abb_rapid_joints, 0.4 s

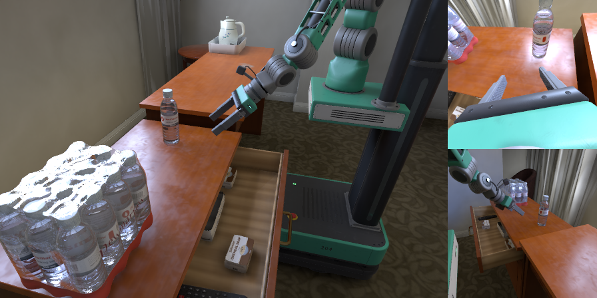R joints -57 6 41 100 28 -7 27, 486 364 815, 71 23 -67, 36 -93 6, 84. Torso joints 446. Camera 267 1168 1228, 19 -83 -52, -97 -24 3
MoveAbsJ [-57.0,5.9,40.9,99.6,28.2,-6.7,27.3], vmax, fine, tool0;
g_MoveTo 83.6;
Set_torso [446.2];

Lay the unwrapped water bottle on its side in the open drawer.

MoveAbsJ [-45.7,11.8,48.3,96.4,29.3,-35.4,28.7], vmax, fine, tool0;
